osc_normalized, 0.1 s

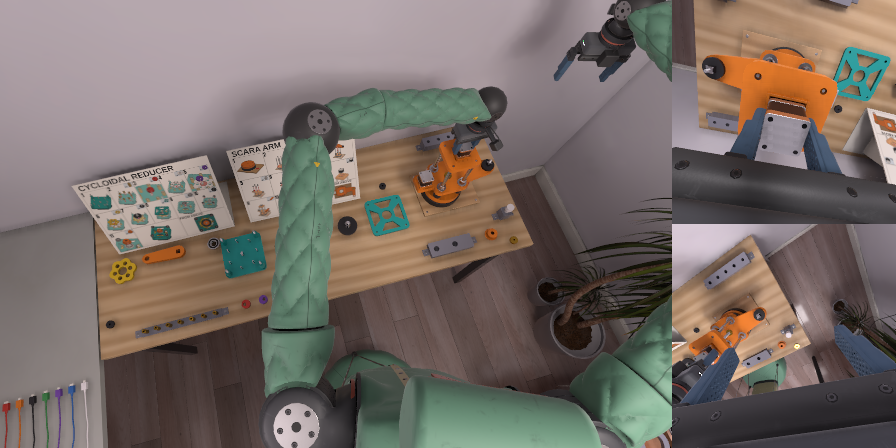R 945 -406 518, 0 0 -100, 5 -100 0, 110. L 834 -158 307, 0 0 -100, -33 94 0, 42. Base. Camera 170 178 1329, 35 3 -94, 8 -100 0

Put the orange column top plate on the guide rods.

[0.000, 0.000, 0.000, 0.000, 0.000, 0.000, -1.00, -0.001, 0.001, 0.016, 0.000, 0.000, 0.000, 0.42, 0.000, 0.000, 0.000]
